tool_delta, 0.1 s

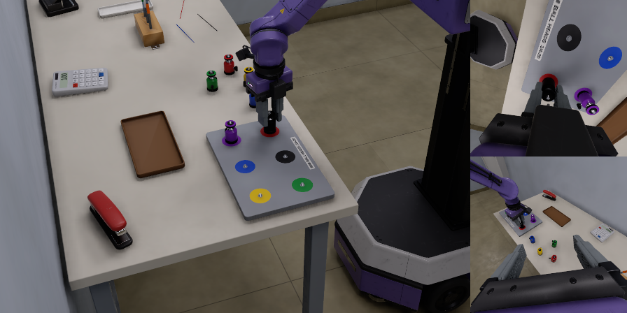R 8 636 1536, -38 55 -74, -93 -19 32, 94. L 39 890 1201, 0 100 0, -87 0 -49, 27. Camera 946, -3 64 77, 100 5 0

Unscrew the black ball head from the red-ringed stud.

R500500500 L499500500500500499473
